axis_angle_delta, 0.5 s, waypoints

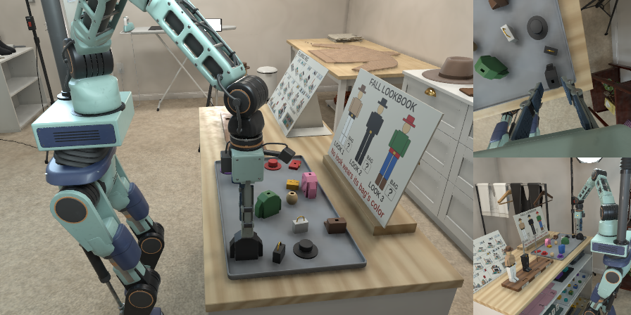R 405 -397 106, -1 1 -100, -5 -100 -1, 46. Base. Camera 319 -1039 586, 9 89 -45, 99 -11 -2

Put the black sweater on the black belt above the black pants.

position: 0.0 -0.1 -0.3; rotation: -0.22 -0.97 0.05 0.4
base: 0.0 0.0 0.0
